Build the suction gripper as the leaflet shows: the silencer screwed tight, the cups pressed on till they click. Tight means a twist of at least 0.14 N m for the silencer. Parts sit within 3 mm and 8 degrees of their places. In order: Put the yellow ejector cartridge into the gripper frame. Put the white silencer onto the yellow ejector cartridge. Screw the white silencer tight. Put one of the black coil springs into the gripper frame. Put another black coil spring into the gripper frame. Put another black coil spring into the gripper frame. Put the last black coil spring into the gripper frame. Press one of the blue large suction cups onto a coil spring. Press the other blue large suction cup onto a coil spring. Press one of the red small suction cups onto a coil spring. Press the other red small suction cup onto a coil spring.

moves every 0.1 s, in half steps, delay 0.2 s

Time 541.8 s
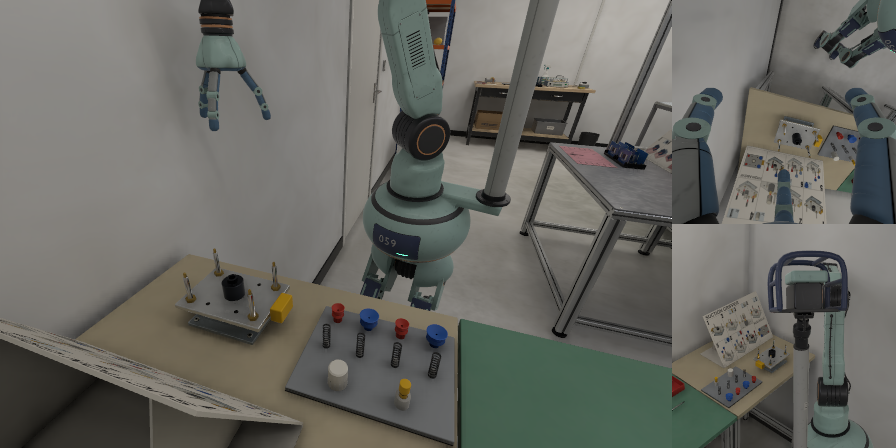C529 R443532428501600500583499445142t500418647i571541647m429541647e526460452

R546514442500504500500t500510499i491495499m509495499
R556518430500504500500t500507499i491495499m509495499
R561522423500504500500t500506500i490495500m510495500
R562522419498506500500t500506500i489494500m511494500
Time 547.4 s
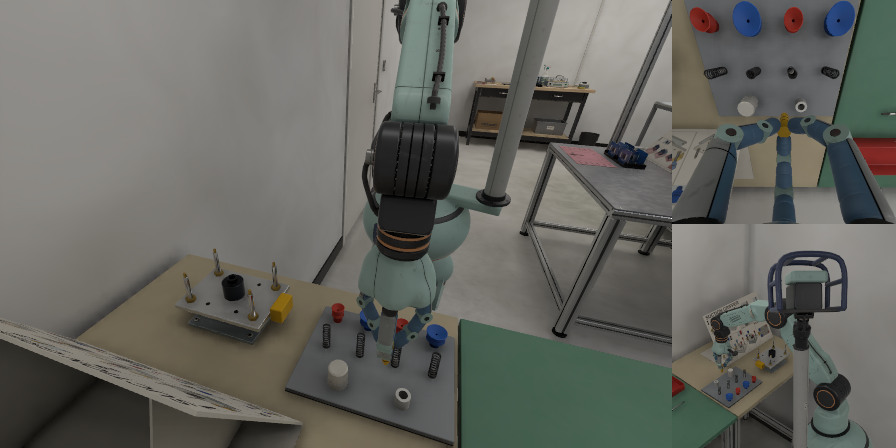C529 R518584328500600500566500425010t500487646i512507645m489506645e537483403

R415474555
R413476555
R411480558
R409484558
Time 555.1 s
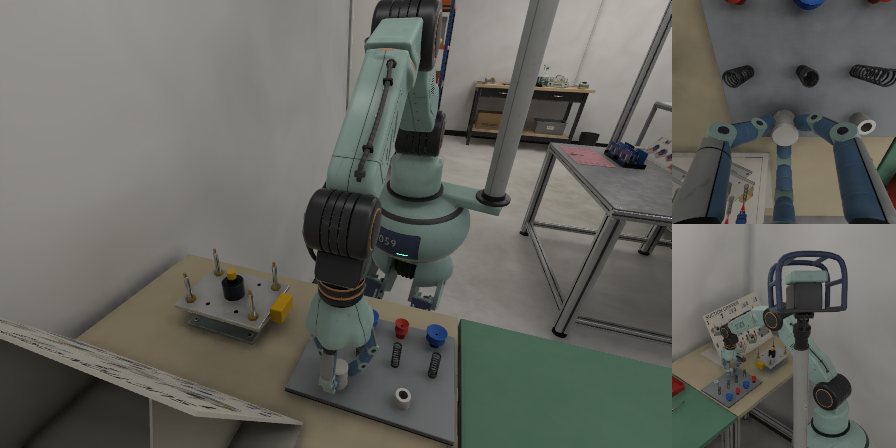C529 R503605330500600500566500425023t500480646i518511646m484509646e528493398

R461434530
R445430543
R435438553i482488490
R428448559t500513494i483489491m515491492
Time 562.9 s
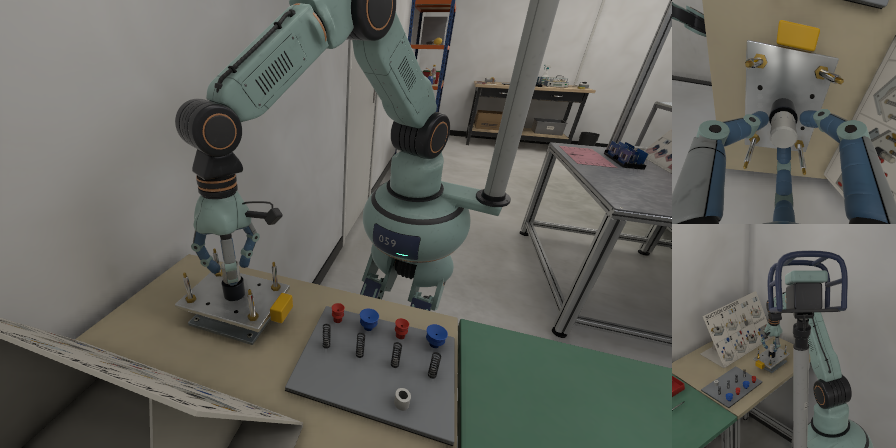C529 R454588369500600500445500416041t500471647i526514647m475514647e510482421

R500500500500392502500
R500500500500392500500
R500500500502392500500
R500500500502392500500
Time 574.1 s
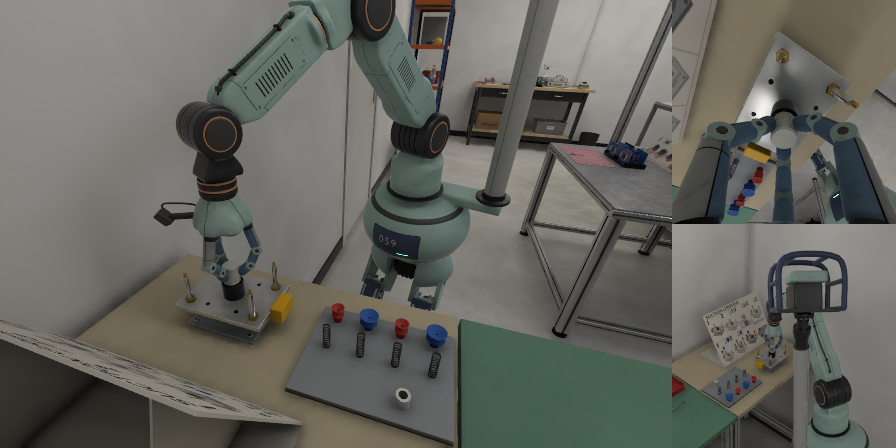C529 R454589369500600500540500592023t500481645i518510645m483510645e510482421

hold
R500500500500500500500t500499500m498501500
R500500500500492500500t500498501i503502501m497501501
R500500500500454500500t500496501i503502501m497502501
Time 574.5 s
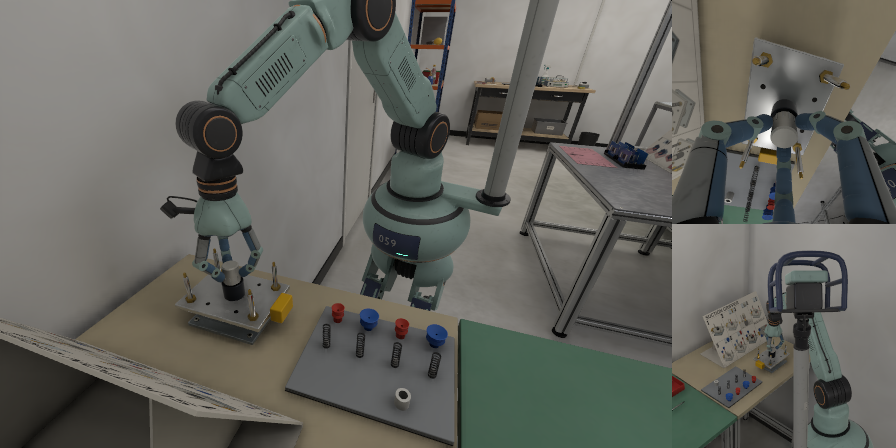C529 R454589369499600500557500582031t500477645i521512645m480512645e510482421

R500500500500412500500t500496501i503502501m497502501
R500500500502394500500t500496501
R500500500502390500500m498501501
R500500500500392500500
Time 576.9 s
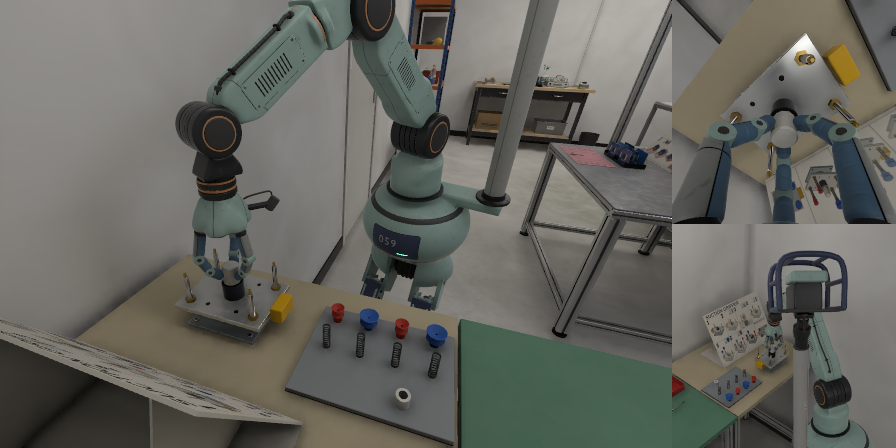C529 R454589369500600500500500400022t500480646i517510646m484509646e509482421

R502498500500592500500t500524486i471482479m530483478
R502500498500596500500t500527484i468480475m533481474
R500500498498594498500t500530482i465479471m536480470
R500498498498596498500t500530481i465478470m537479469
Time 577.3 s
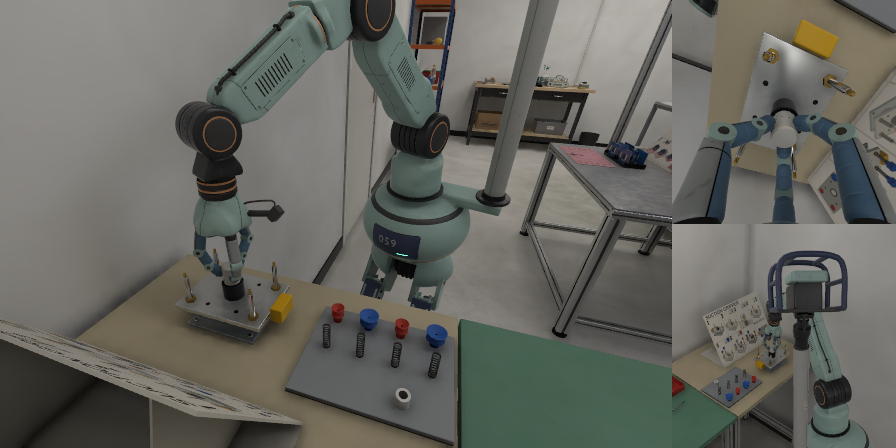C529 R454589369500600500447500415022t500481646i517510646m484509646e510482421

R500498498500596500500
R500498498500596500500
R500498498498596500500
R499498496498596500500
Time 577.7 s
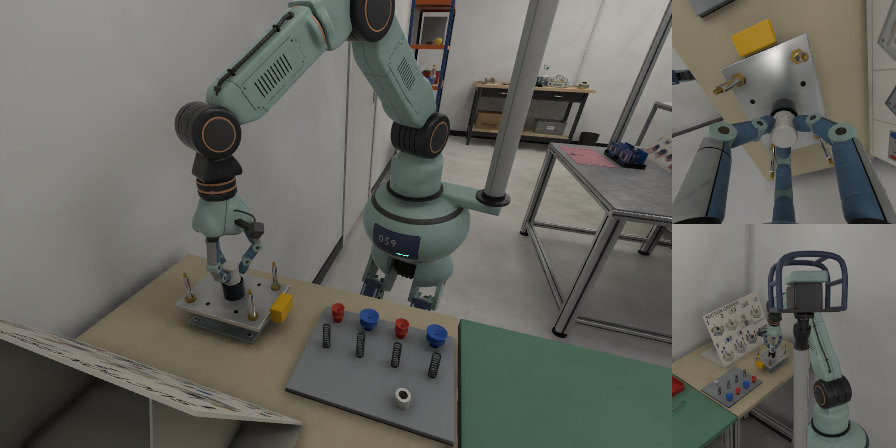C529 R454589369500600501404500472022t500481646i517510646m484509646e509482421

R499498496498594500500
R497498496498592500500
R497498496498578500500
R497498496500560500500
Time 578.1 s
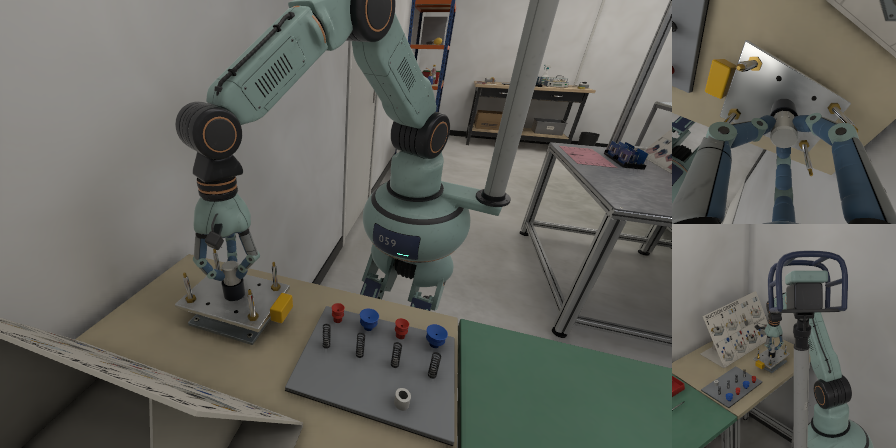C529 R454589369500600500409500542022t500481646i517510646m484509646e509482421

R497498496500552500500
R497498496498550500500
R498498498498550500500
R496498499498548500500
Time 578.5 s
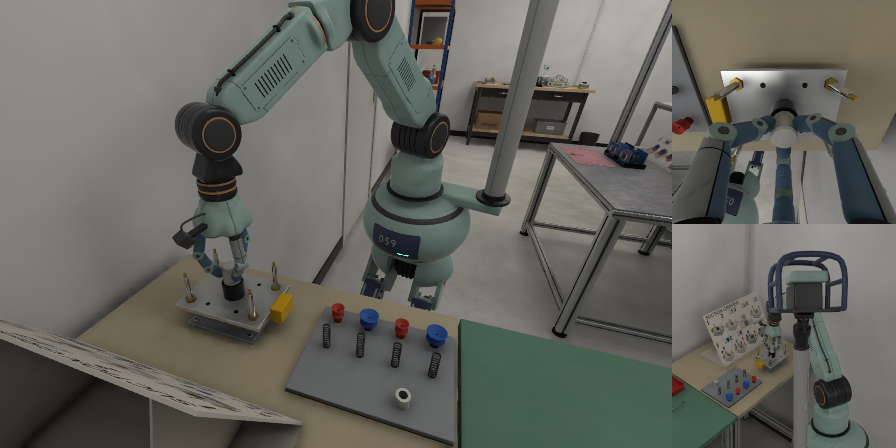C529 R454589369500600501439500579022t500481646i516510646m484509646e509482420

R496498499498550500500
R496498499500550500500
R496498499500550500500
R496498499498548502500m535478470
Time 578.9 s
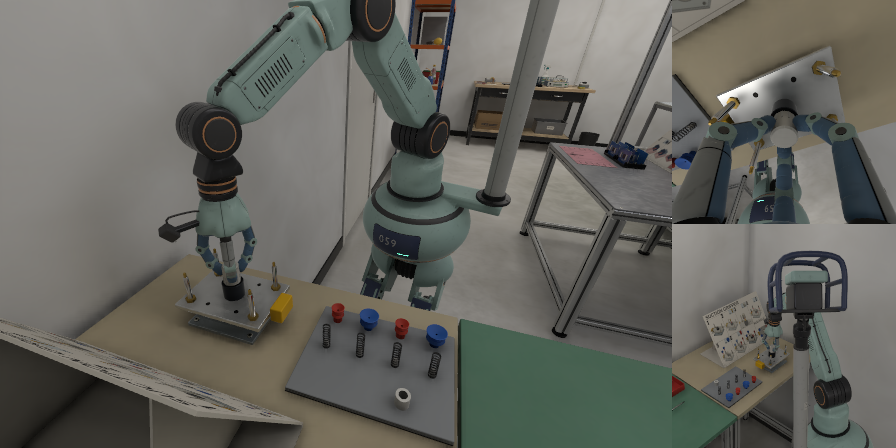C529 R454589369500600500472500596022t500481646i517509646m485510646e509482421

R496498499498538502500
R496498499500524500500i462483470m532474470
R494498499500518500500
R494498499500516500500t500529482i460486470m529471471
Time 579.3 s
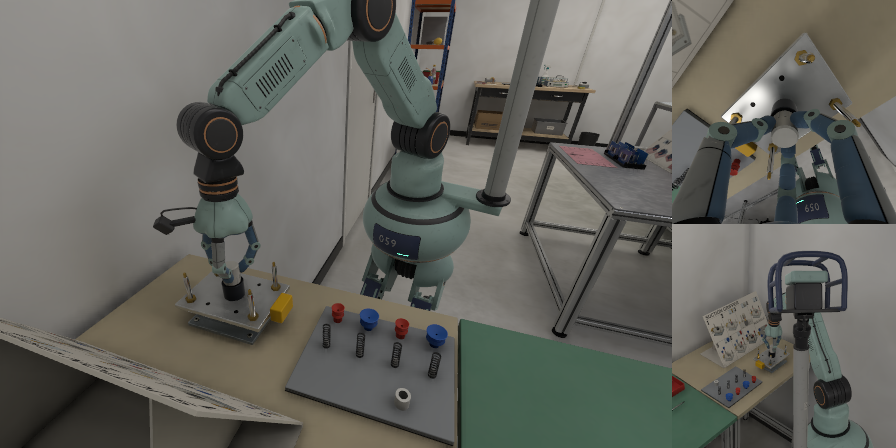C529 R454589369500600500503500600022t500481645i520505646m488514646e509482421

R494498499498516502500
R494498499498518502500i459487470m529470471
R494498499500518500500m529469470
R498500500500500500500
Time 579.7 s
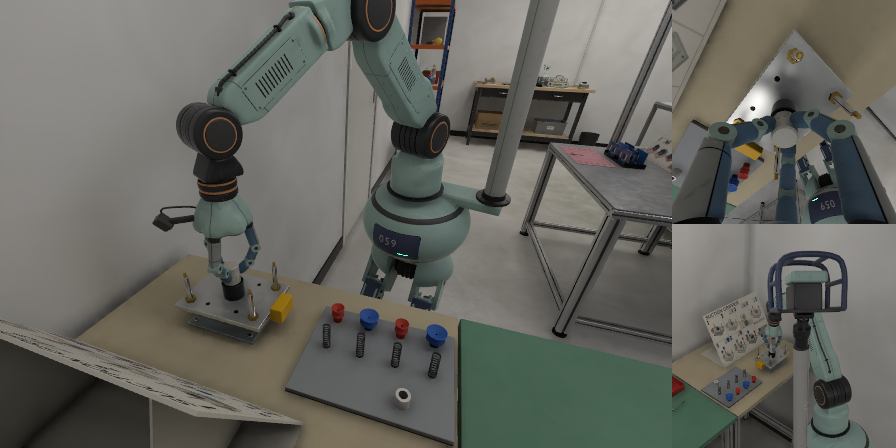C529 R454589369500600500516500599022t500481645i519505646m488514646e509482421

Ri459488469m528468470
hold
Rt501529482i459489470m528468470
hold
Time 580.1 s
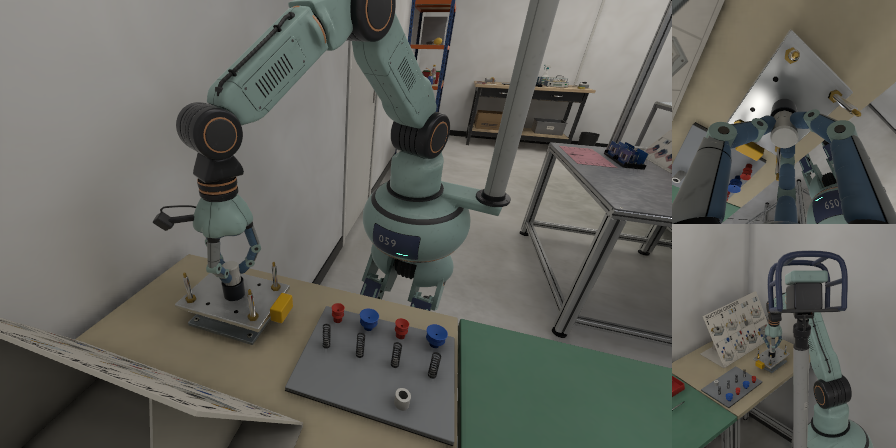C529 R454589369500600500517500599021t500481645i519506645m487513646e509482421

Rt501528483i460488470
R498500500500498500500t500514493i480492489m517483488
R500500500500492500500t500499500i500500501m501500500
R500500498500492500500t500498500i502501500m498501500
Rt500496500i503502500m497502500
Rt500492500i505505500m491503500
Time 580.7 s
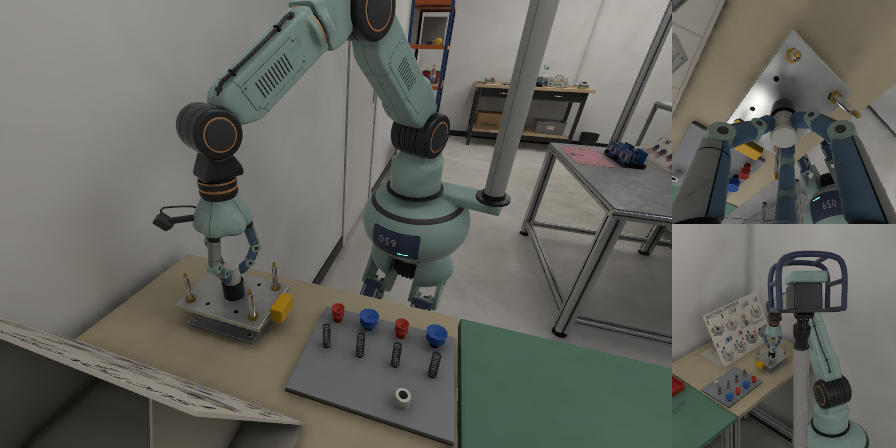C529 R454589369500600500514500599023t500480646i520506646m487513646e509482421

R500502500i505507500m489502500
R500496500500490500500t500496501i503506500m491500500
R500486500500474500500
R500476500500456500500m499499500
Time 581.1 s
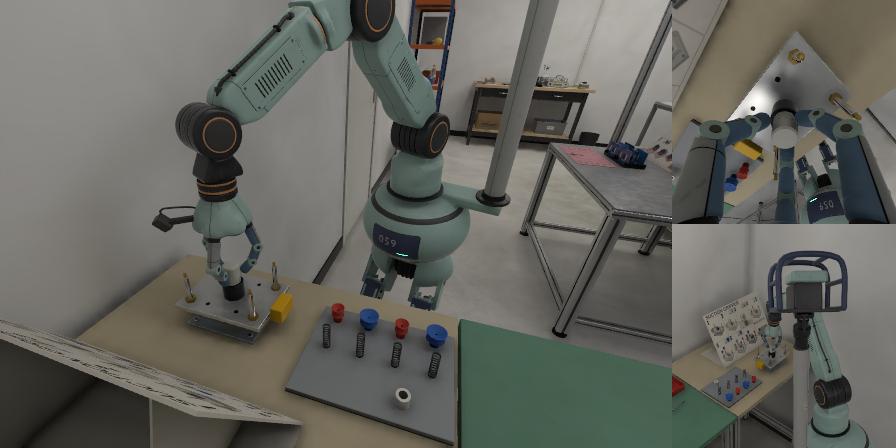C529 R454589369500600500513500599037t500472646i524510646m479516646e509482420

R500466502500438500500
R506462499500422500500
R515460493500410502500
R528470485500404502500t500499500
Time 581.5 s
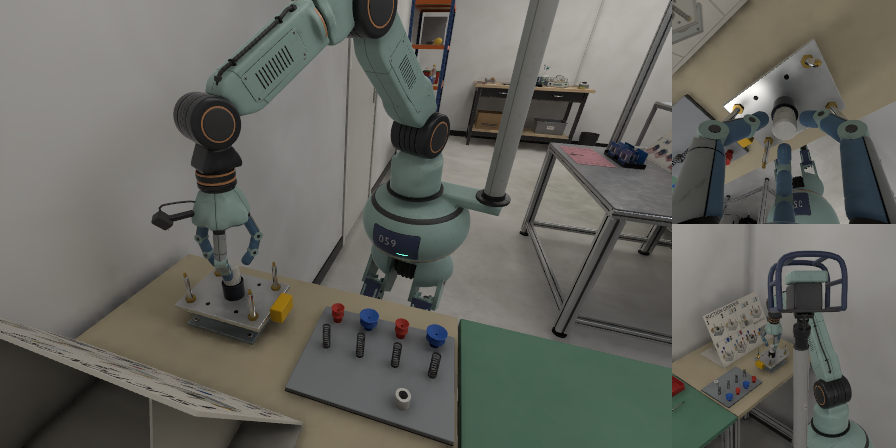C529 R454584369500600500481500598042t500472647i526514646m475515646e511480422

R541484480502402500500t500501500i499501500m500499500
R547498479502402500500t500505500i496499500m503497500
R548502477500400500500
R547506477500400500500t500505500m504498500
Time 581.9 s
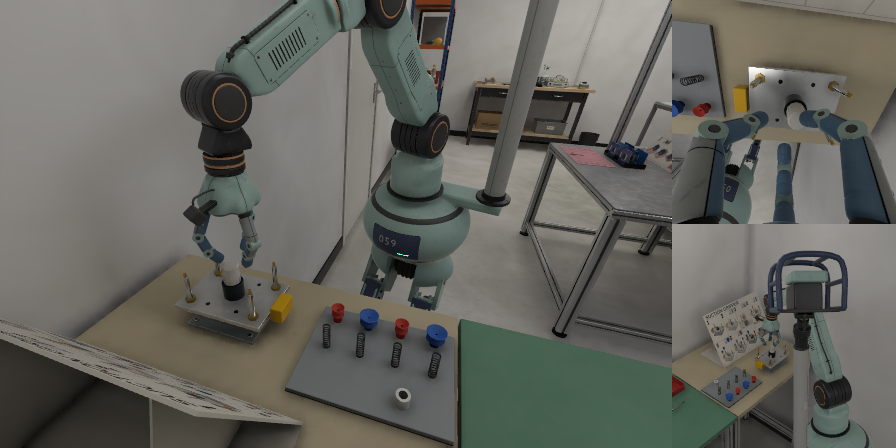C529 R460578366499600500421500561042t500471647i525514646m475515646e515477423

R547508477502400500500t500504500i497498500m504498500
R547510477502402500500i497498500m504498500
R547512477500402500500i497498500m504498500
R547512477500400500500t500502499m502499499
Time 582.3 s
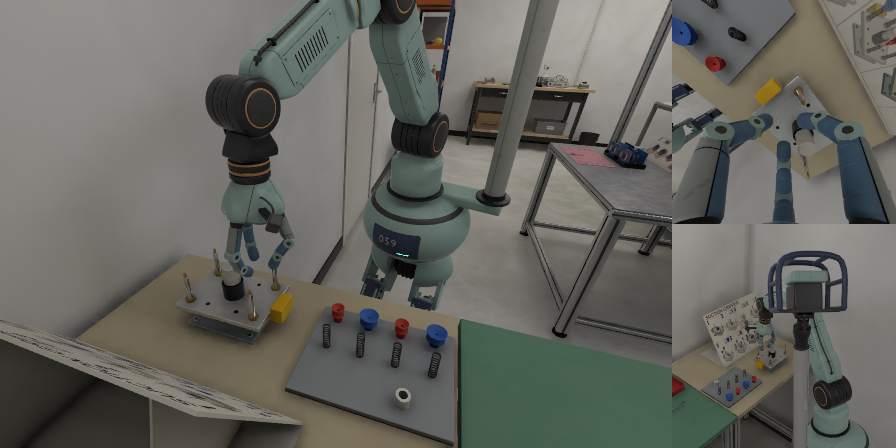C529 R470579361499600500401499490032t500478647i522513646m479512646e520475421

R547514477500400500500t500508497i492495496m509495496
R545516477500404500500t500503499i497498499m503498499
R545518477502402500500t500505498i493496497m507496497
R545520477502400500500t500495502i503502503m496502503
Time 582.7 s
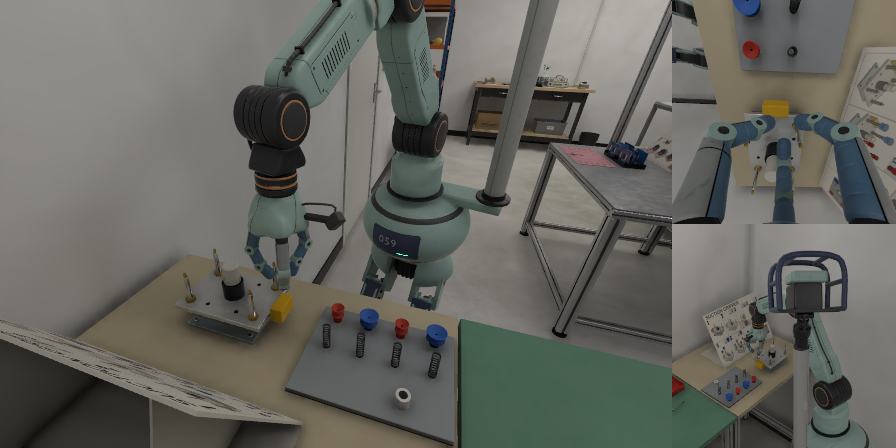C529 R481582356499600500435499424023t500481646i518510646m483510645e523475419

R545520479500400500500
R543522480500400500500
R543526480500400500500
R534528483500416500500m499501500
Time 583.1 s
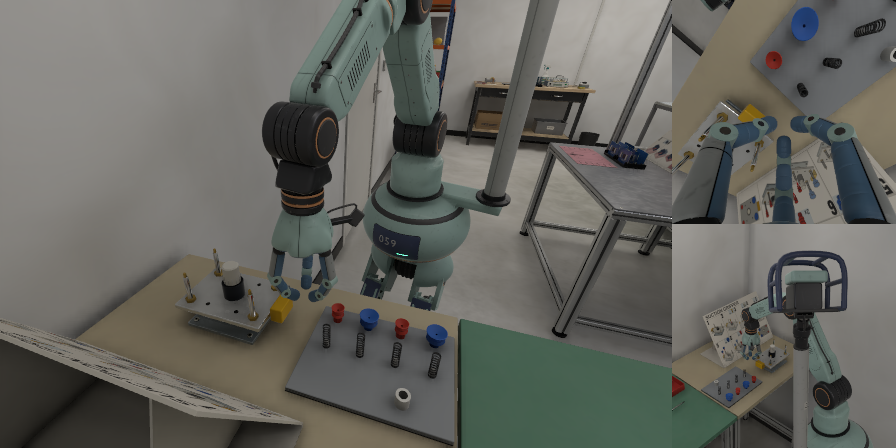C529 R491586351500600500503500400021t500481646i516509646m484509646e527476416

R522526488500442500500
R513524493500466500500
R506518497
R500512500
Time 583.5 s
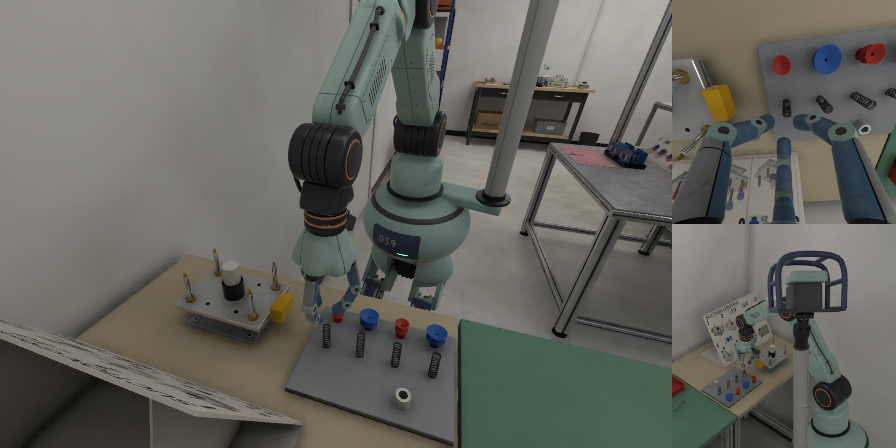C529 R498592348500600500561500421025t500479647i518510647m482510647e528478412

hold
R500502500
hold
hold
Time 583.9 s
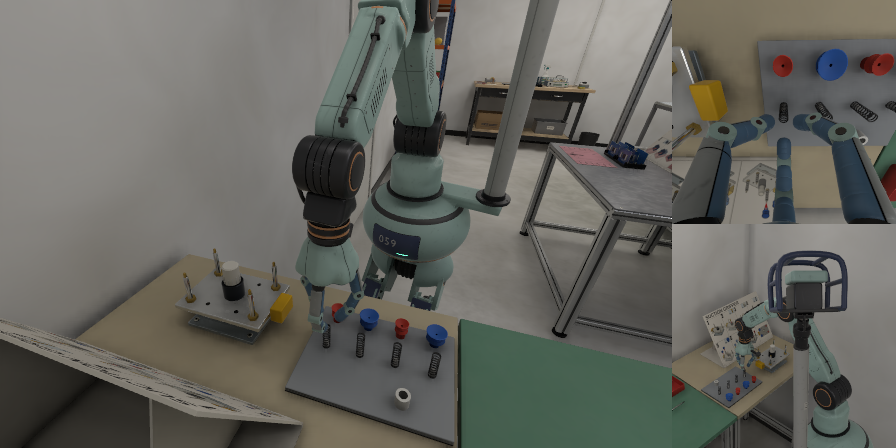C529 R499595347500600500565500424025t500479647i518510647m482510647e528479411

R500504500
R498516502
R498530502
R500534500500498500500
R500530500t500506500i495497500m505497500
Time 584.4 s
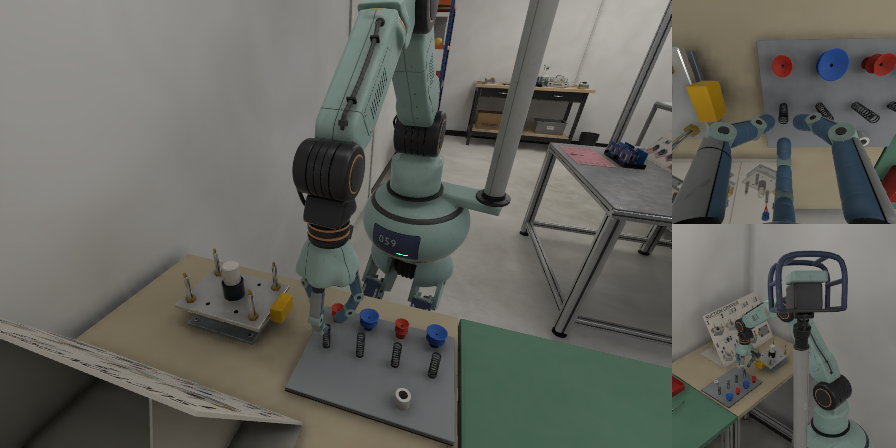C529 R499596347500600500565500424025t500479647i518510647m482510647e528480410

R500520500t500510500
R500510500t500505500i495497500
R500504500t500505500i494497500m505497500
Rt500502499i497498499m503498499
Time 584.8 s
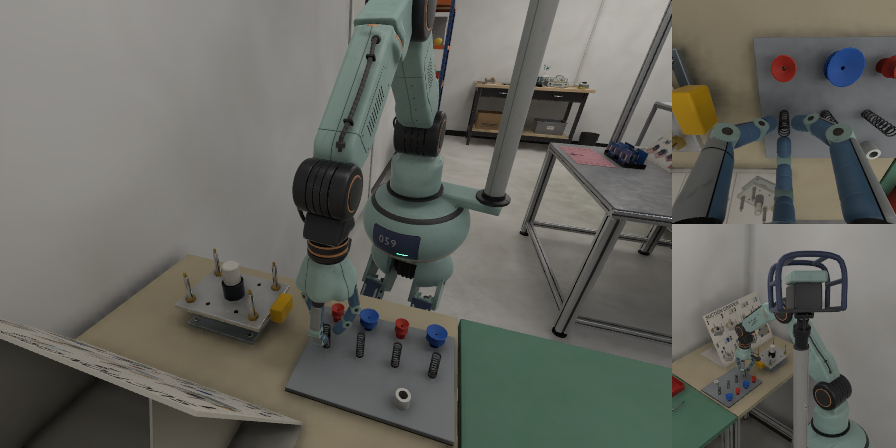C529 R499603347500600500566500425017t500484647i515509647m485509647e526482408

Rt500507497i492496495m507496496
Rt500510495i488493492m512493493
Rt500511494i487492491m513493492
Rt500510495
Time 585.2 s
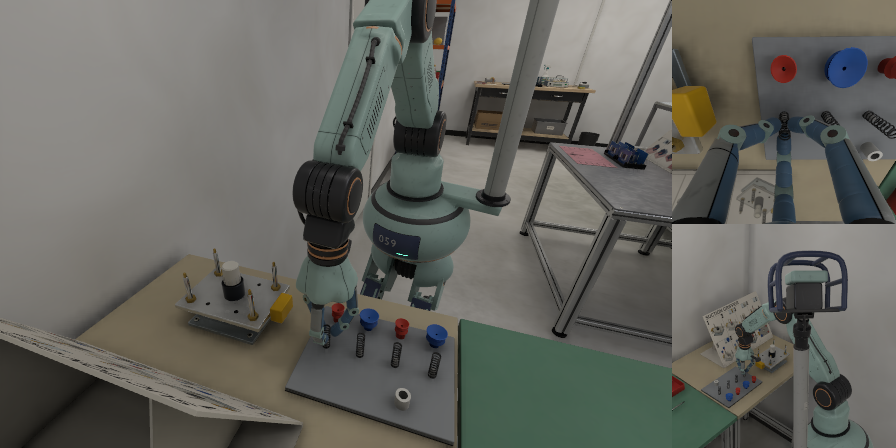C529 R499603347500600500566500425010t500488647i512507647m488507647e526483408

R500498500i488492493
R500490500
R500476500
R498458502
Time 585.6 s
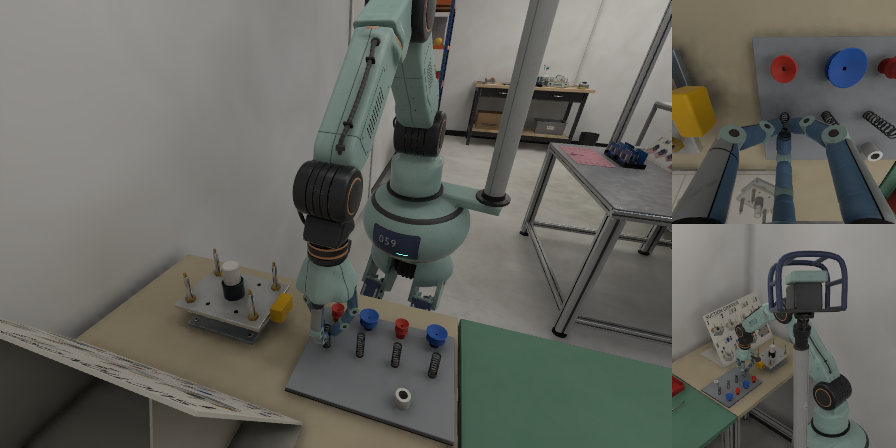C529 R498603347500600500566500425008t500489646i511506646m489506646e526483408

R493440503
R475424507
R455418511
R436428518i486493492m511494494
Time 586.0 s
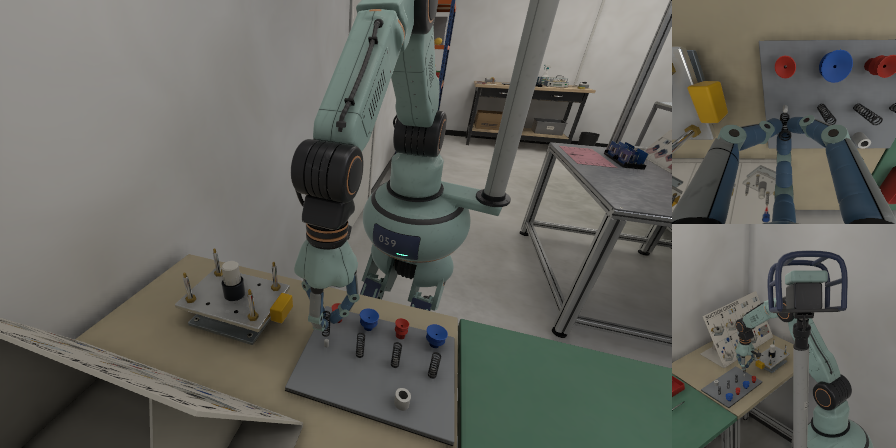C529 R498594348500600500566500425008t500489646i512506646m490506645e528479412

R423438521
R415450522
R409460523
R407470524
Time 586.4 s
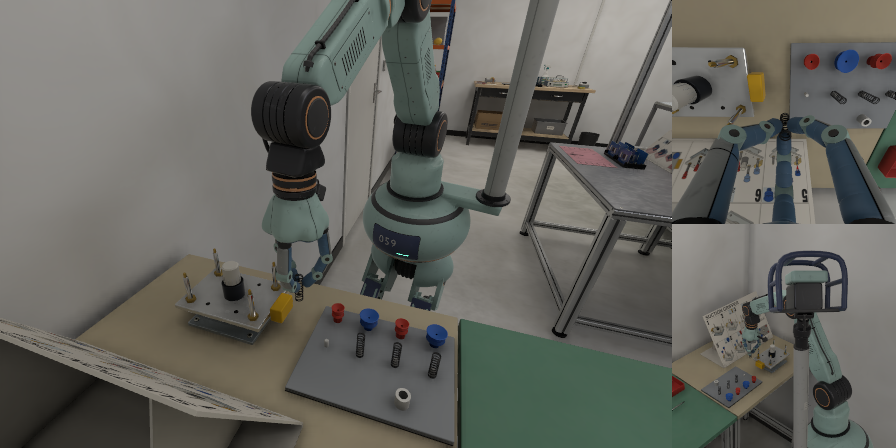C529 R485578351500600499566500425008t500489646i511507646m490506645e525475418

R405474524
R403482526
R401486527
R399494527
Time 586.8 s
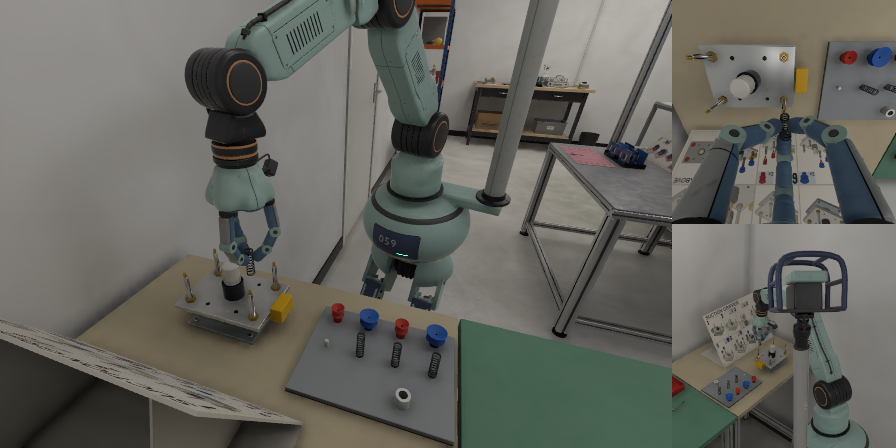C529 R464570356500600500566499425008t500489646i511507646m490506645e517478420

R403502525
R420512519
R442520515
R469526508i487492492m511495494
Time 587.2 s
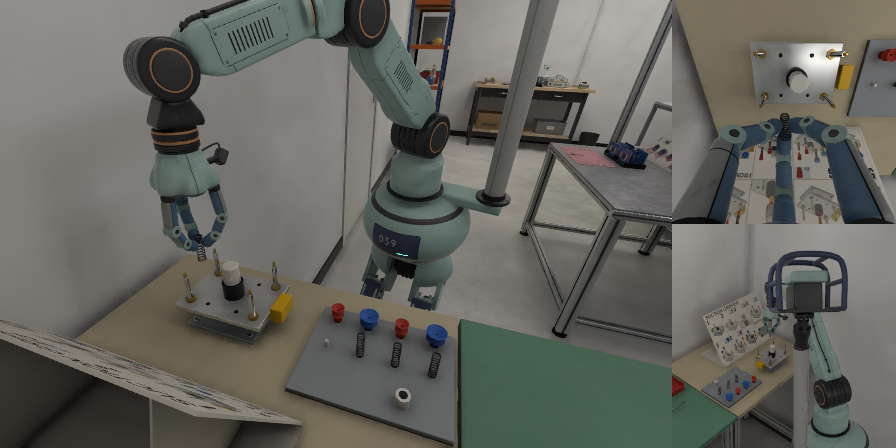C529 R443569362501600500566499425008t500489646i511507646m490506645e506486419

R490526502
R500518500
R500508500
R500504500
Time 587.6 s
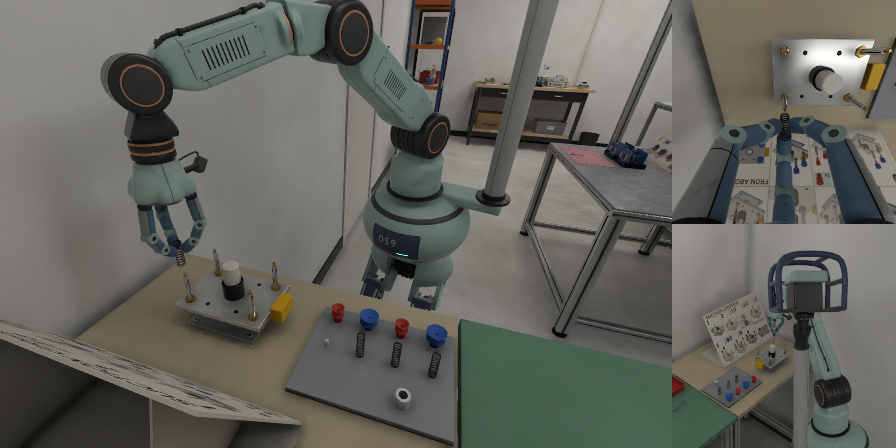C529 R435574364500600500566499425008t500489646i511507646m490506645e500492419

hold
hold
hold
R498502500507500497500
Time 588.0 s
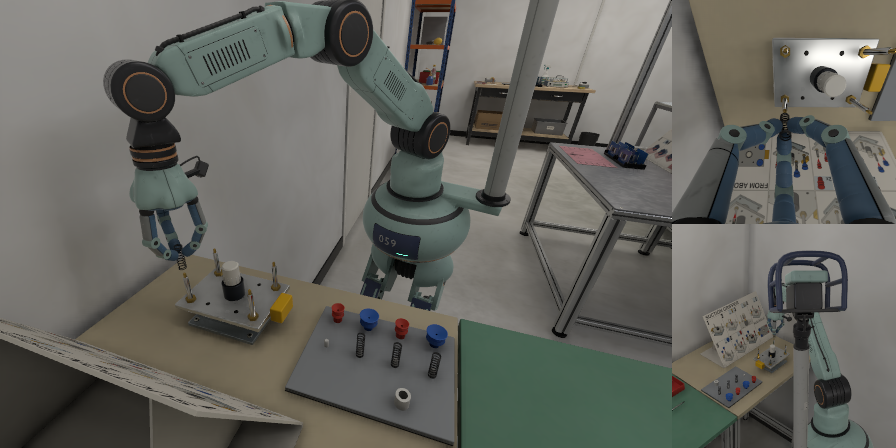C529 R435575364500600500566500425008t500489646i511506646m490506645e500492419

R498504500513500493500
R500506498509500494500
R500506498
R500512500
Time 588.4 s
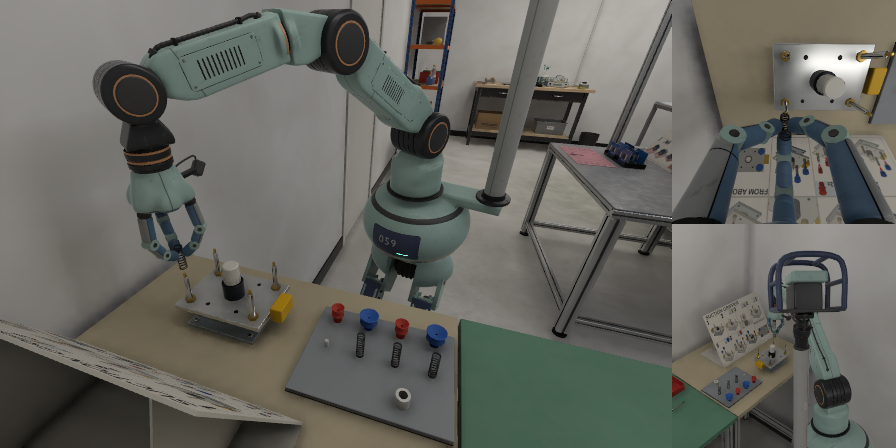C529 R434576364503600505566502425008t500489646i511506646m490506645e498496417

R500520502
R500530500
R500538498
R500542500
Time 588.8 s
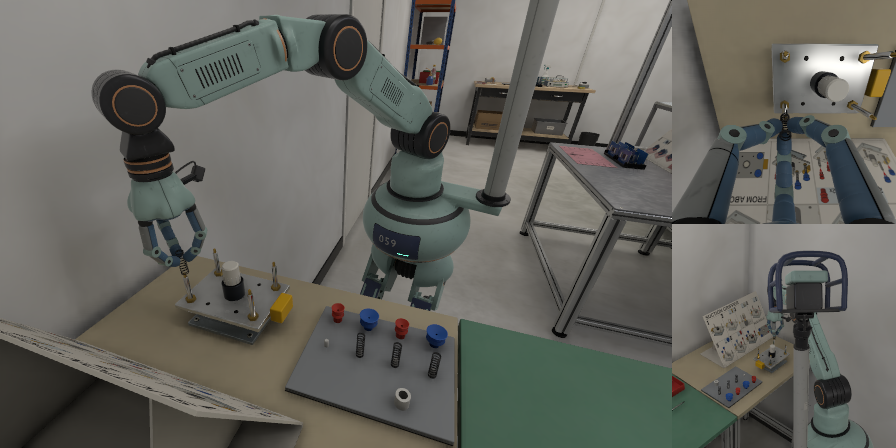C529 R434579364503600506566502425008t500489646i511506646m490506645e498498416

R500544500t501510495m510497495
R500532500
R500524500
R500516500
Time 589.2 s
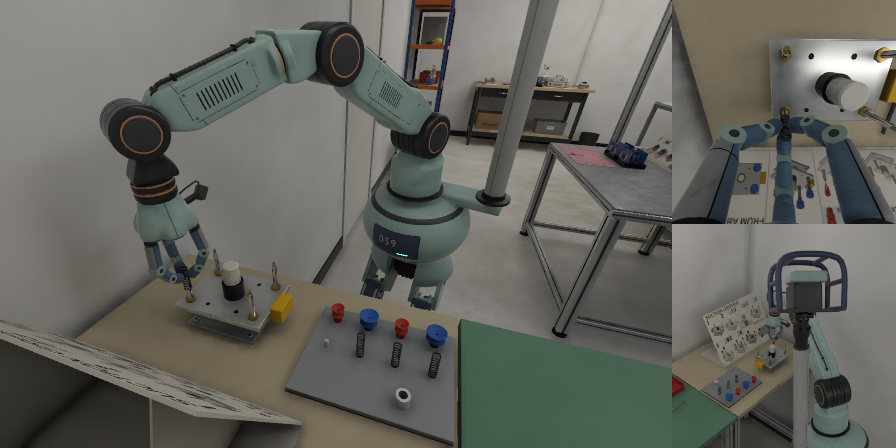C529 R434588364504600506566502425008t500489646i512507646m490506645e496500415

R500508500
hold
hold
R500500500
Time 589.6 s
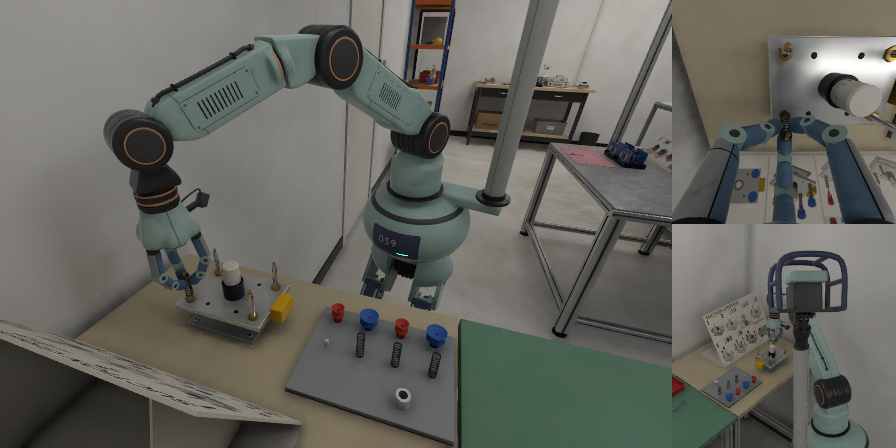C529 R434591364503600506566502425008t500490646i512507646m490506645e496501414

hold
Rt501507496i490494494m508497496
Rt500502499i496498498m503499499
R500498500t500499500i501500500m499501500
Rt500497500i502501500m497502500
R500496500t500495500i504502500m496502500
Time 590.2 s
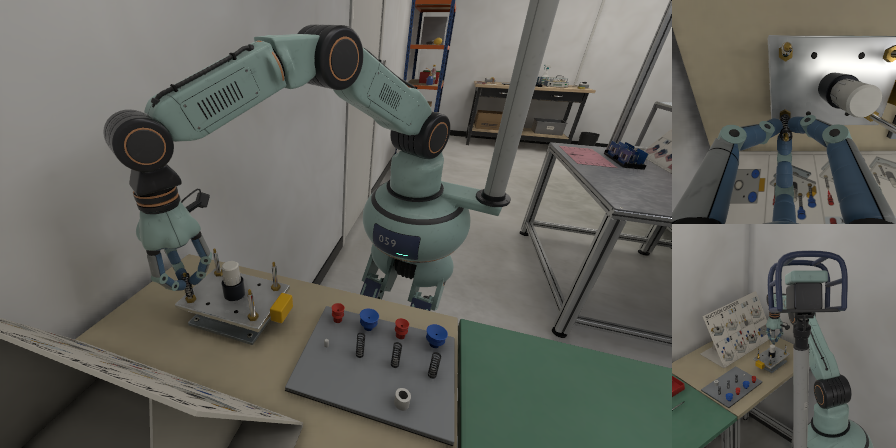C529 R434591364503600506566502425009t500489646i513507646m490507645e496502414

R500482500t500492500i505503499m493504500
R502466500i504502500m495502501
R512448498498500500500i502501500
R525438493
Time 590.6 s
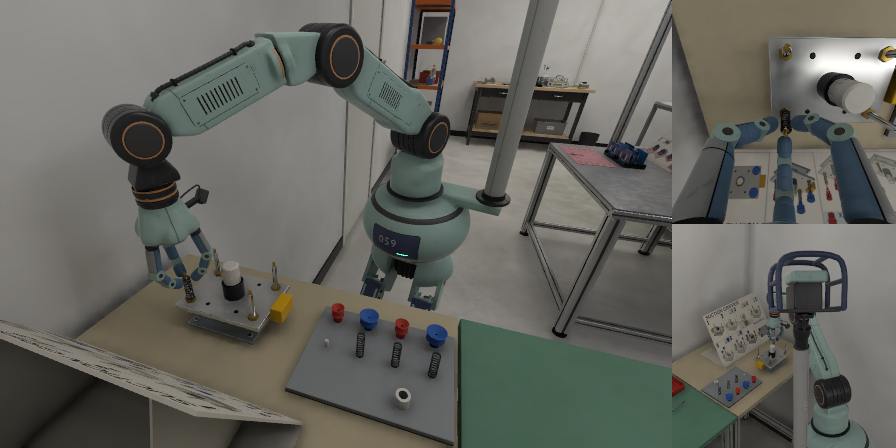C529 R434588364503600506566502425020t500482646i517509646m485510645e496501415

R558452485498500500500
R589474475
R605490472498500500500
R607500472
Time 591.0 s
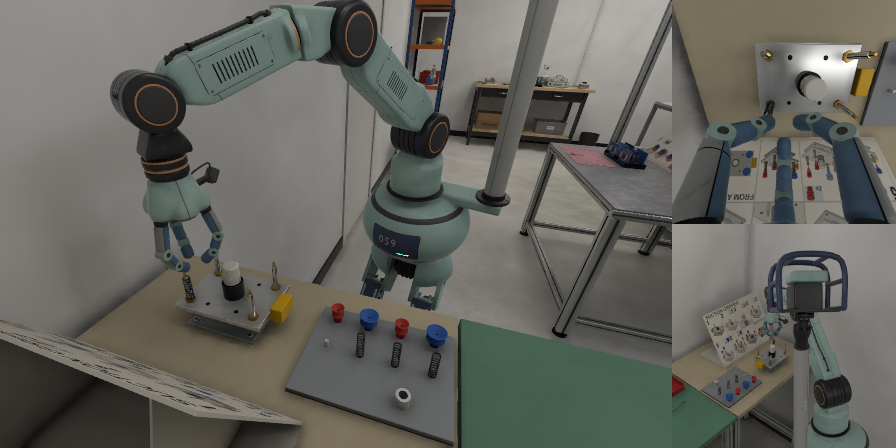C529 R444577362503600504566501425024t500480646i518510646m483510646e502492416

R605508472498500500500
R604514470
R604518470498500500500
R602520470
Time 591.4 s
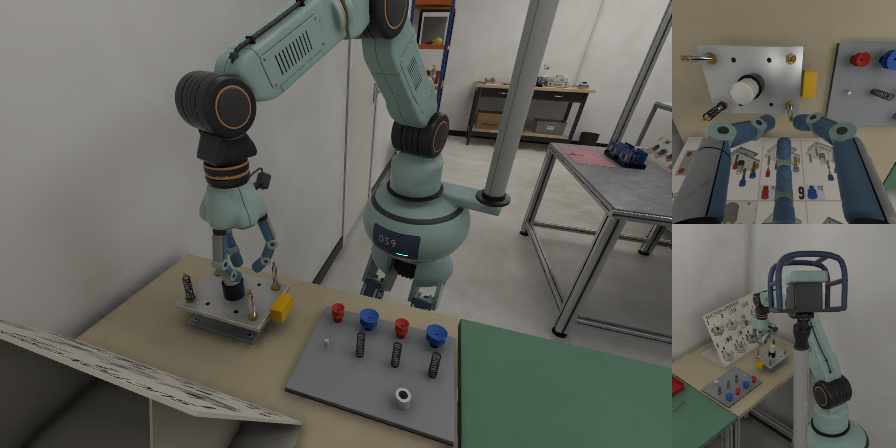C529 R467578355501600503566501425024t500480646i518510646m483510646e515481417

R605522472498500500500
R603526472
R600530471498500500500
R594532472
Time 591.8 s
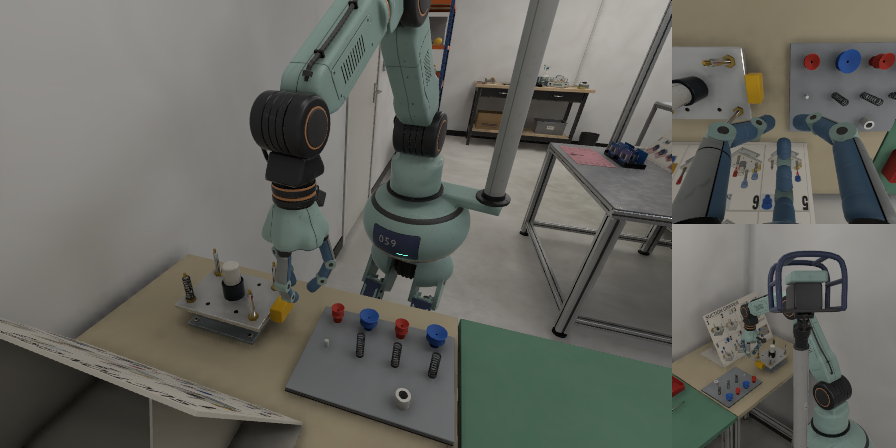C529 R490583349500600502566501425024t500480646i518510646m483510646e525477415

R581532476498500498500
R562532484
R535528491
R517526495
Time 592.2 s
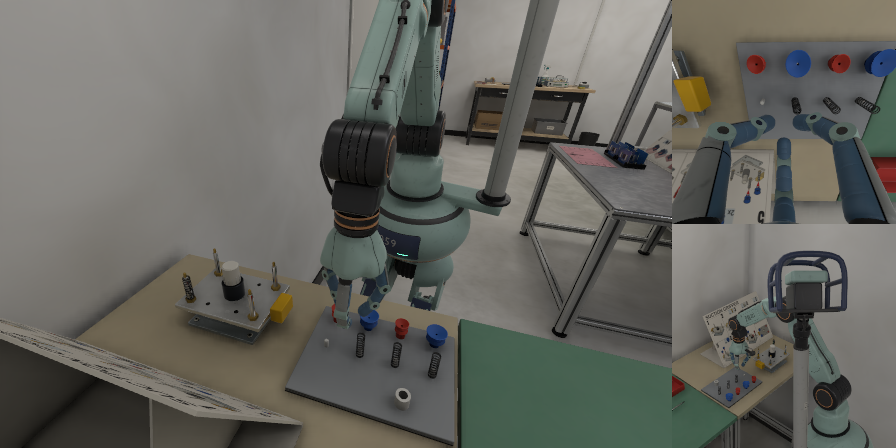C529 R509590344500600501566501425024t500480646i518510646m483510646e533477412

R506518499
R502510500
R500504500
hold
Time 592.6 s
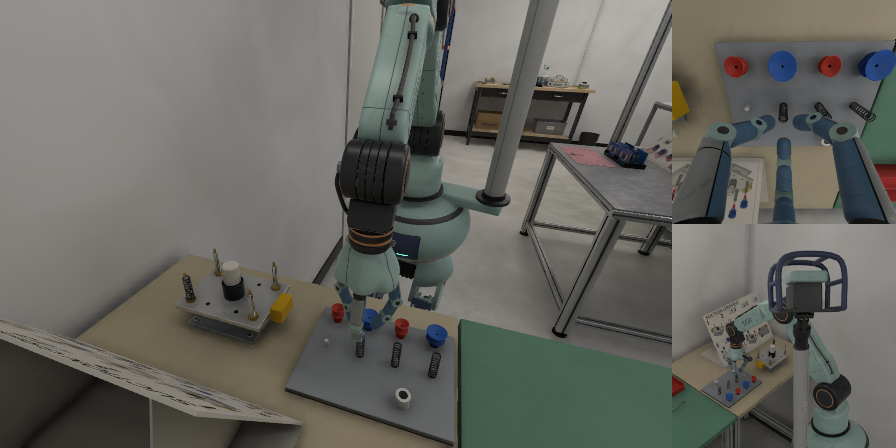C529 R513594343500600501566500425024t500480646i518510646m483510646e534478409

hold
hold
R498516500498500500500
R498532500
R498536500
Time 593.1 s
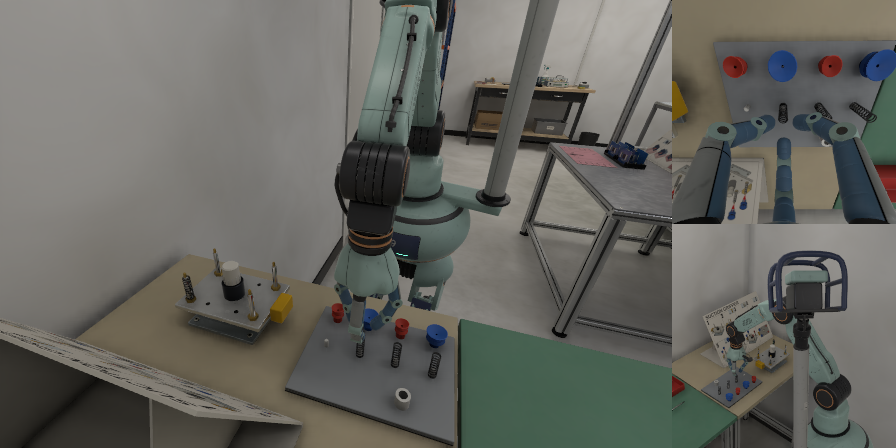C529 R513595343500600500566500425024t500480646i518510646m483510646e534479409

R500530500t500505500i496498500m504497500
R500520500t500502500i499500500m501499500
R500510500t500504499i494497498m506497498
Rt500504500i496498500m504498500
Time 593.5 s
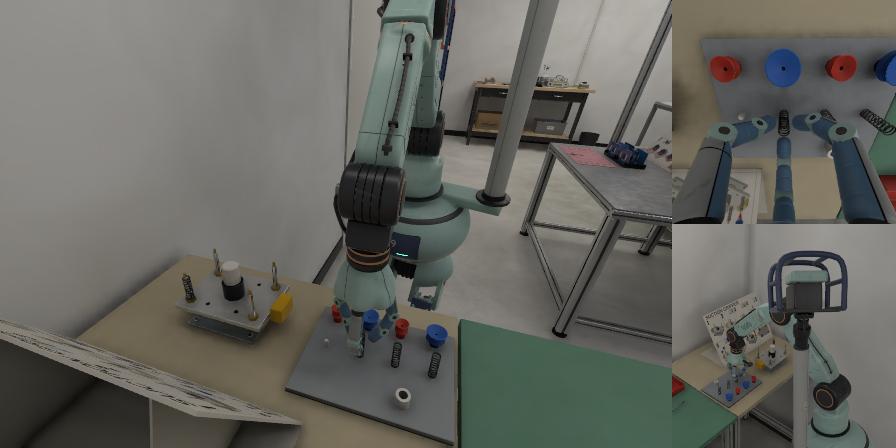C529 R513602343500600500566500425021t500482646i516509646m484509646e533481406

Rt500503501i497498501
Rt500503501i498499501m502499501
Rt500504500i496498500m503498500
Rt500503498i496498498m504498498
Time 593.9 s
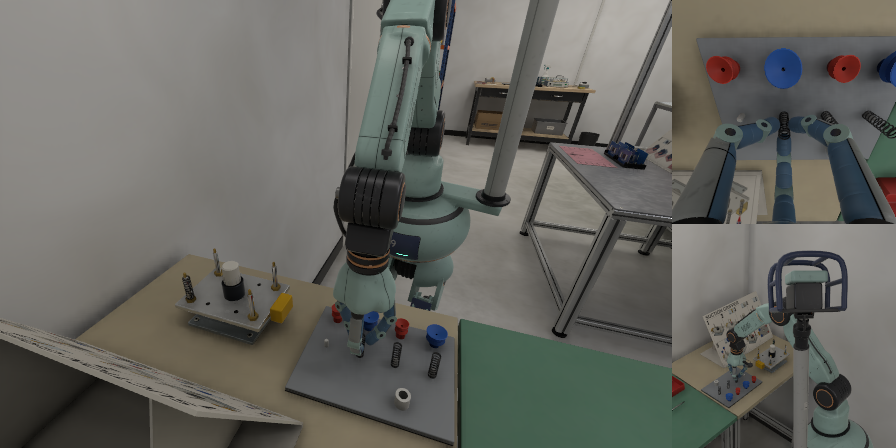C529 R513603343500600500566500425012t500486647i513507647m488507646e533482406

Rt500506497i491495495m509495495
R500498500t500510495i487492492m513492492
R500490500
R500476500t500509495m512494493
R498456502
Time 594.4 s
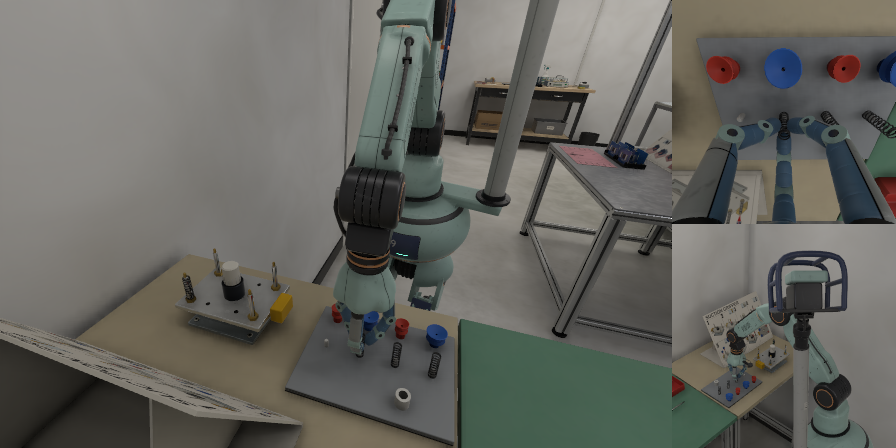C529 R513603343500600500566500425008t500488646i511507646m490506646e533482406

R493440505
R469434518
R443434533
R429444544500502500500
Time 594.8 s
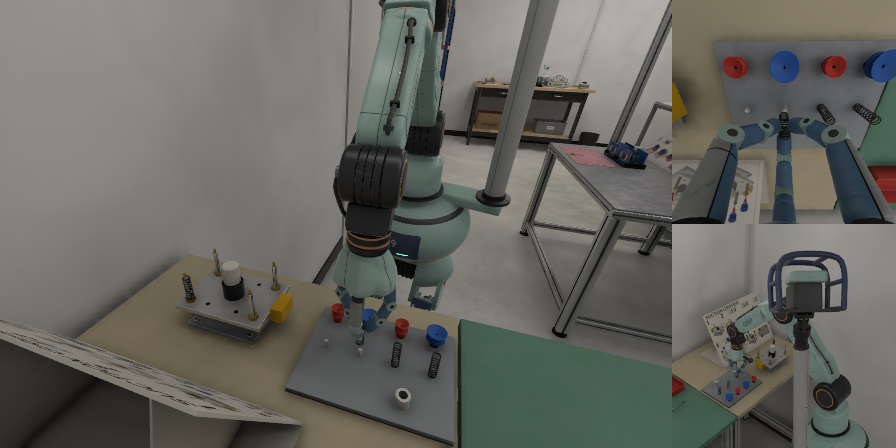C529 R512594343500600500566500425008t500488646i511507646m490506646e534478410

R421456547
R416462549
R416468549
R416472551
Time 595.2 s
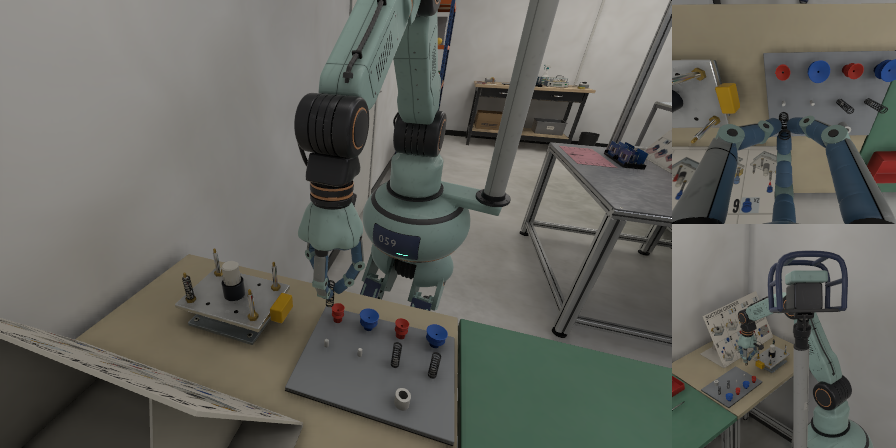C529 R497581352500600499565499424008t500488646i511506646m490506646e530472419

R416474551
R414476551
R412480551
R412484551
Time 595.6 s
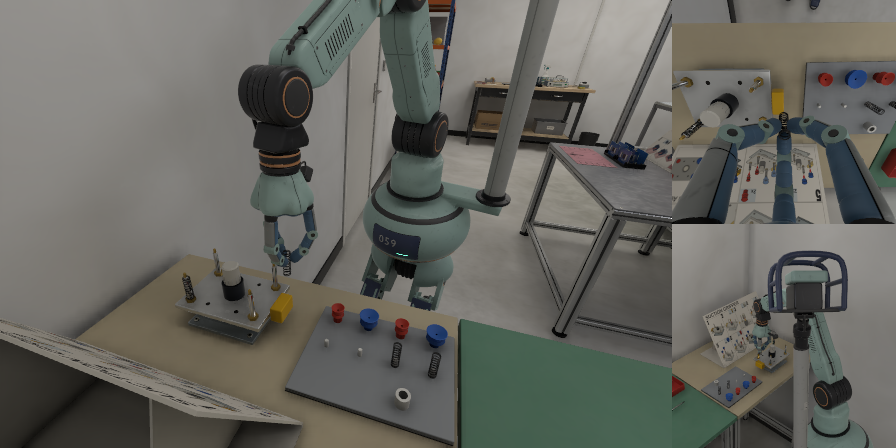C529 R479575363501600499565499424008t500488646i511506646m490506645e525470425

R412486551
R410488552
R412492551
R425502543
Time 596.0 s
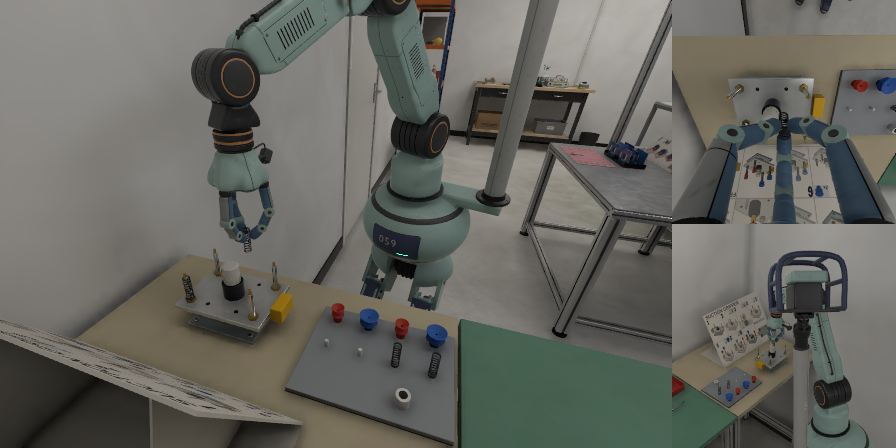C529 R459571374501600499565499424008t500488646i511506646m490506645e518472429

R447512530500500502500
R470520516
R491524506
R500520500
